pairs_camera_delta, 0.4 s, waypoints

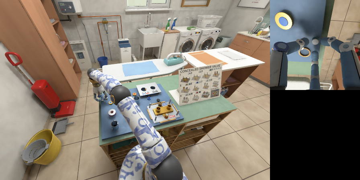R -280 70 851, 1 73 69, -98 -14 15, 31, tips 0 -24 146, 20 12 147, -20 11 147. Base. Camera 686, 0 -73 -68

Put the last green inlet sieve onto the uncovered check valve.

position x=+0 y=+12 z=+10 grip=+1 index index_x=+0 index_y=+1 index_z=+0 middle middle_x=+0 middle_y=+0 middle_z=+0 | base forward=+0 left=+0 turn_left=+0.0
